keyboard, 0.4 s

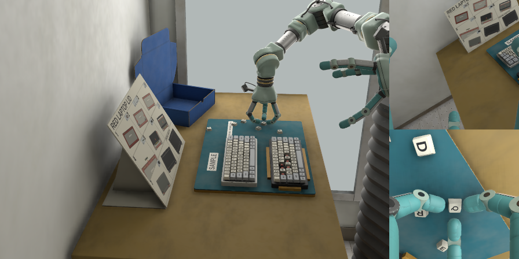R 239 781 1672, 0 100 -1, 95 0 31, 26, tips 0 -21 132, 18 10 133, -18 11 133. L 306 400 1032, -89 37 28, 28 -5 96, 142, tips 0 82 147, 71 -41 147, -71 -41 147. Camera 802, -1 43 90, 100 2 0

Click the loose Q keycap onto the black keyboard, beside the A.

R> f1 x5 thumb 0 4 -1 index -4 -2 0 middle 3 -1 0
